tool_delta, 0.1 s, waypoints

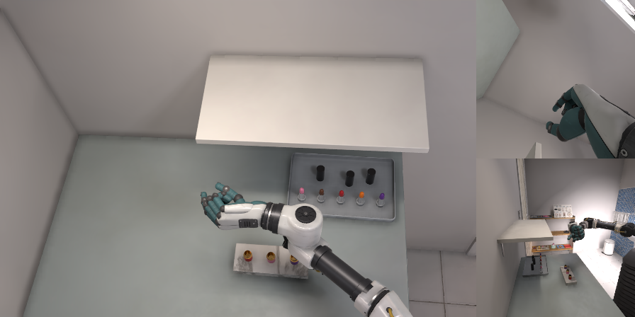R -162 1085 586, -58 7 81, -81 -9 -57, 13, tips 15 27 124, 15 66 126, 6 43 75, -10 40 67, -21 39 60. Base. Camera 1438, -8 85 52, 100 10 0

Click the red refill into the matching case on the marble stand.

R544478511521522564501t500500500i500501500m500500500l501500499 B500500500
